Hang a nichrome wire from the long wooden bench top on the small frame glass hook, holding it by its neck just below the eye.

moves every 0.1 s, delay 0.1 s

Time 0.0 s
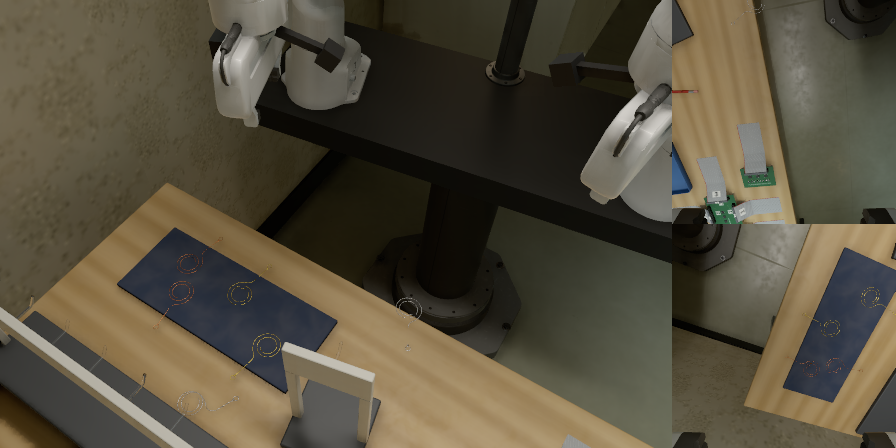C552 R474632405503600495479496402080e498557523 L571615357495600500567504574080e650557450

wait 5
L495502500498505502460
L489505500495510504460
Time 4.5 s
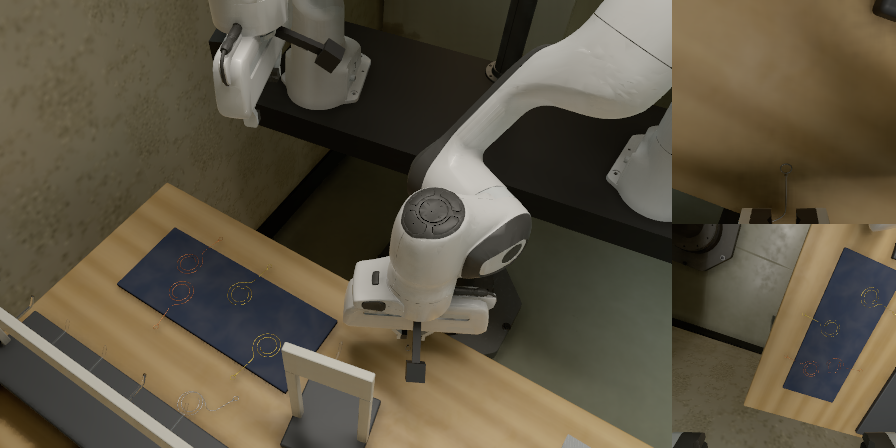C552 R474632405503600495479496402080e498557523 L525705357500600500400500508012e604582404

hold
hold
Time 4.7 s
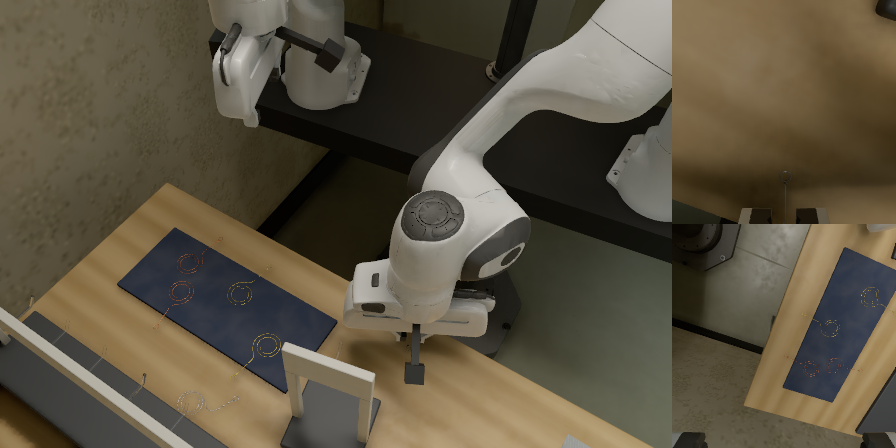C552 R474632405503600495479496402080e498557523 L525706357500600500400500508012e604582404

hold
hold
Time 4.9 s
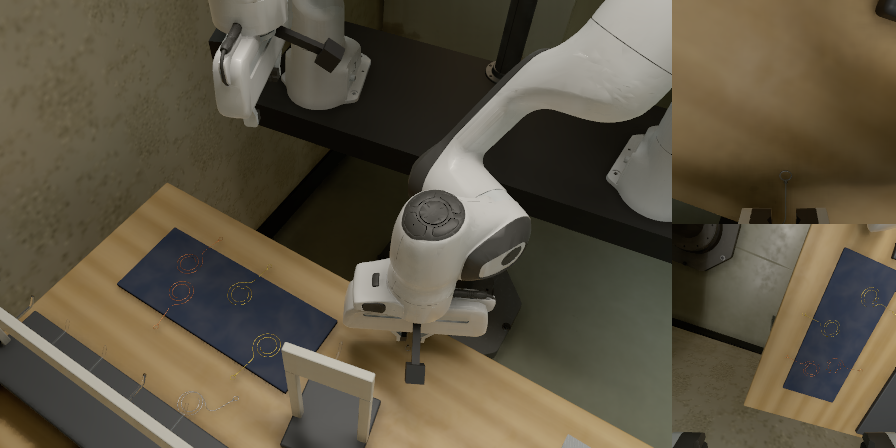C552 R474632405503600495479496402080e498557523 L525705357500600500400500508012e604582404

hold
L500501500
L499505501
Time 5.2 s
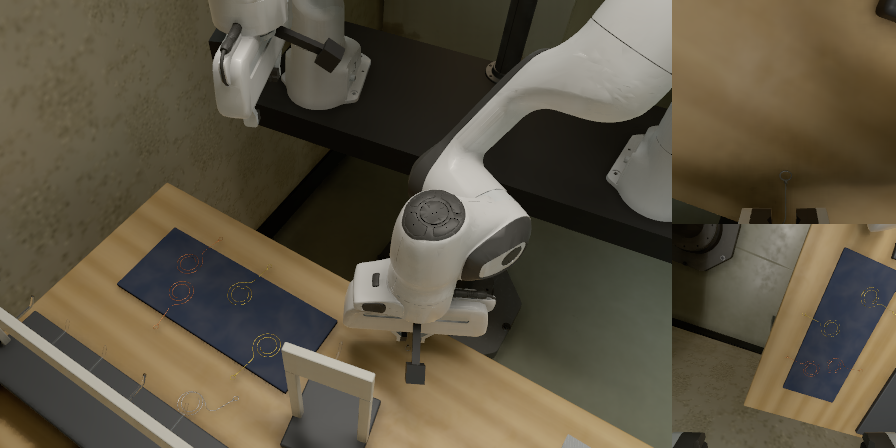C552 R474632405503600495479496402080e498557523 L525705357500600499400500507012e604582404

L499510502e494505501
L499512502
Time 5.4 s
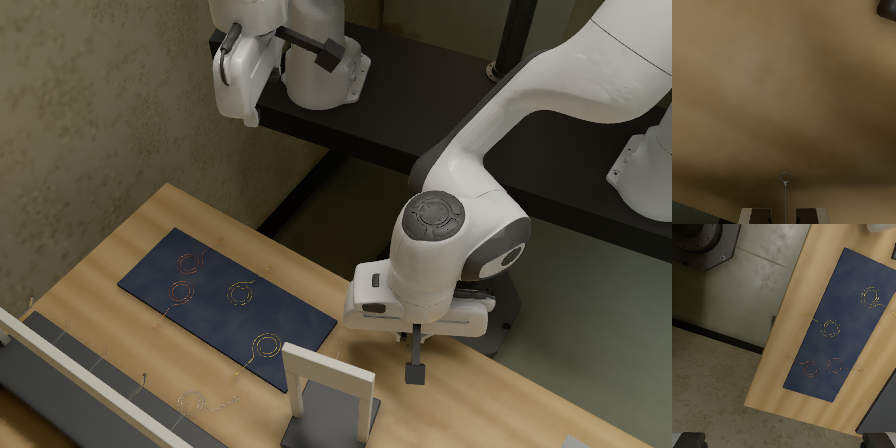C552 R474632405503600495479496402080e498557523 L525707357500600500400500507012e603583404

L500511501
L501508500
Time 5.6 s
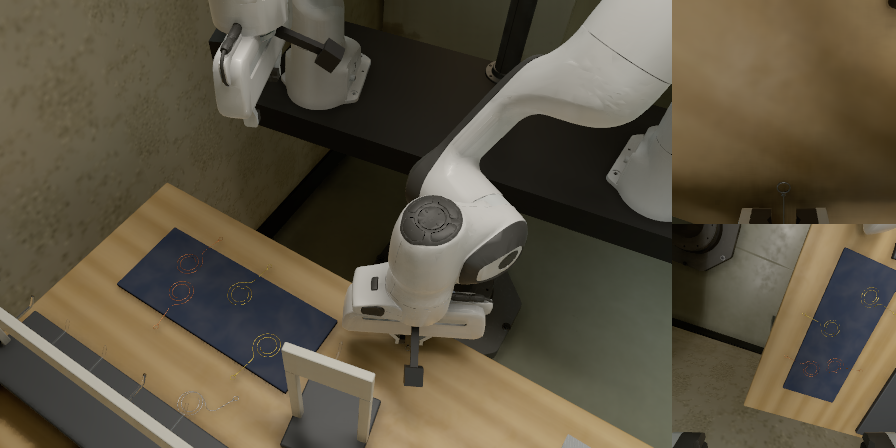C552 R474632405503600495479496402080e498557523 L524710358500600500400500507012e602585404

L500505500
L499503500
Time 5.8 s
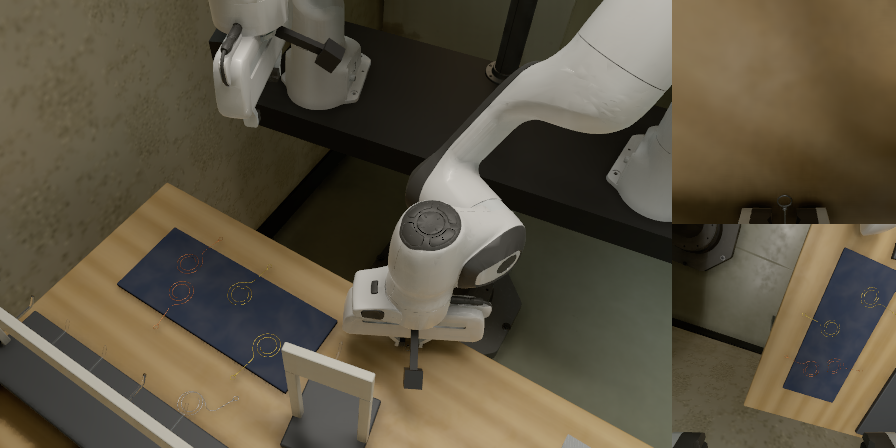C552 R474632405503600495479496402080e498557523 L525711358500600500400500507012e602585403

L500503500
hold
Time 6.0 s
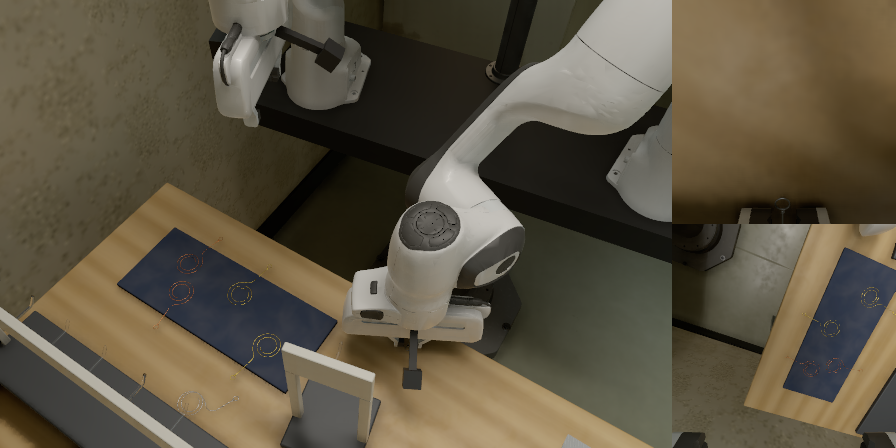C552 R474632405503600495479496402080e498557523 L524711358500600500400500507012e602585403

hold
L500501499
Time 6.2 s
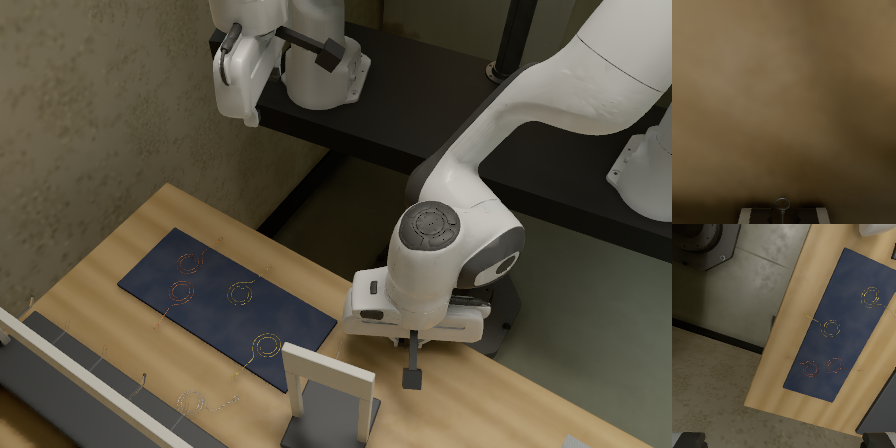C552 R474632405503600495479496402080e498557523 L524711358500600500400500507012e602585403

L500500498
hold
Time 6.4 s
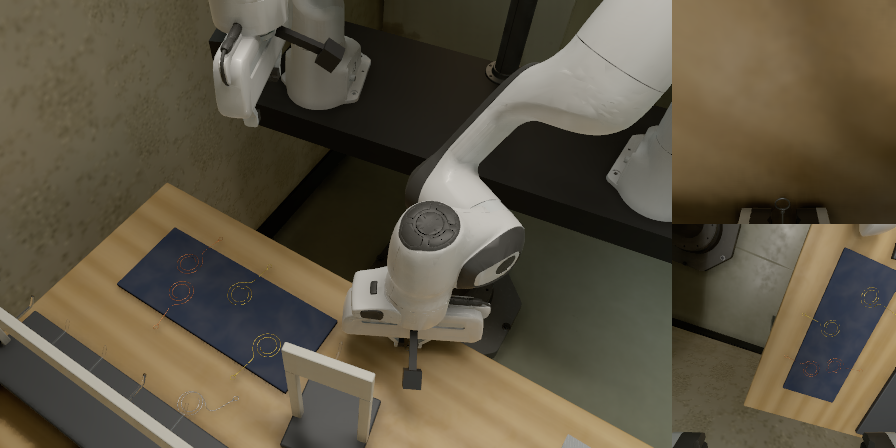C552 R474632405503600495479496402080e498557523 L524711357500600500400500508012e602585403

L500501499500500500495
hold
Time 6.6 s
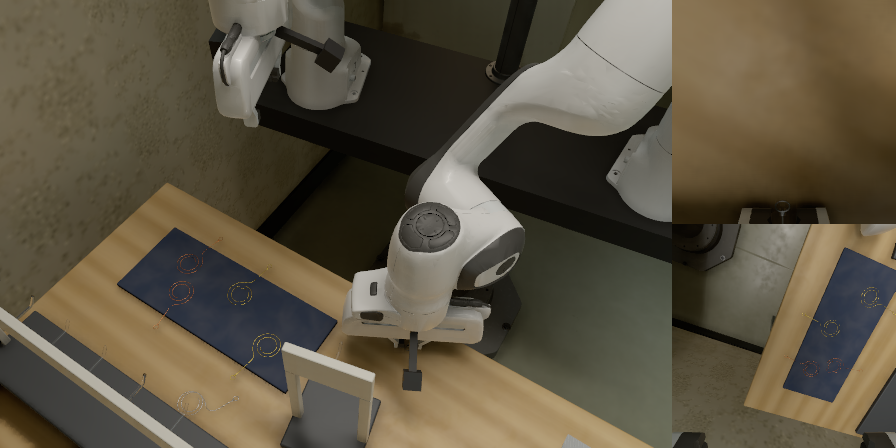C552 R474632405503600495479496402080e498557523 L524711357500600500400500507012e602585403

hold
hold
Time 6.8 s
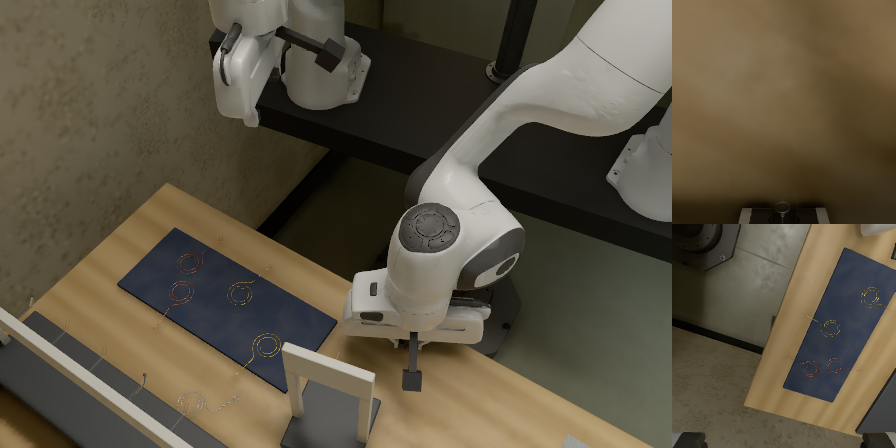C552 R474632405503600495479496402080e498557523 L524711357500600500400500508012e602585403

hold
L501501500500500500497
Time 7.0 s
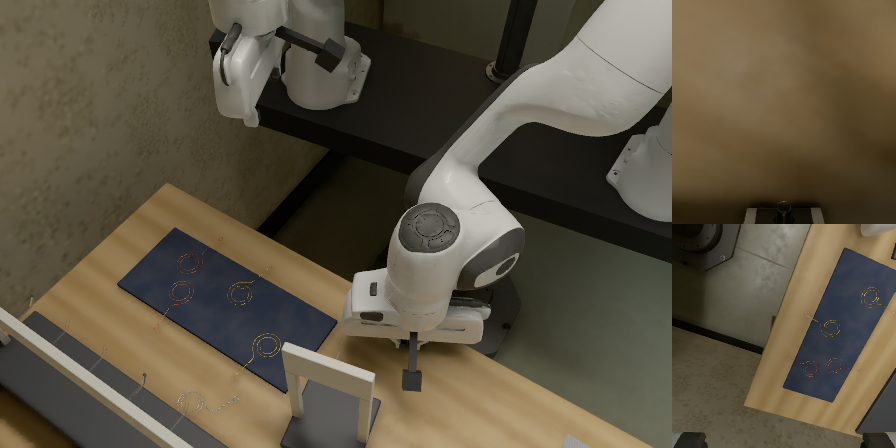C552 R474632405503600495479496402080e498557523 L524711357500600500400500507007e602585403

hold
hold
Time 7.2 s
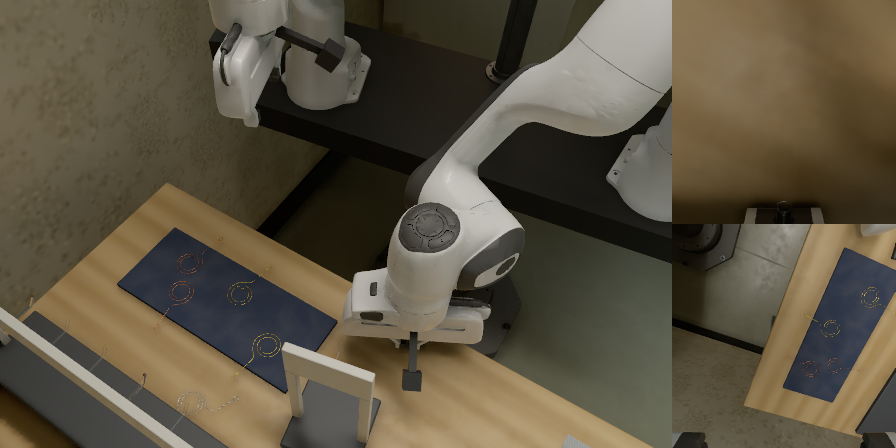C552 R474632405503600495479496402080e498557523 L524711357500600499400500508007e602585403

hold
L500498500
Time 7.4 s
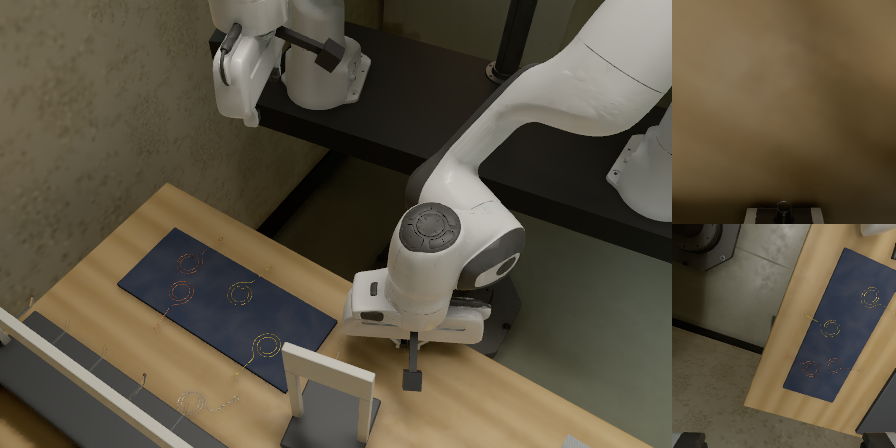C552 R474632405503600495479496402080e498557523 L524711357500600499400500508007e602585403

L499494500500499500500
L496485501500496500500
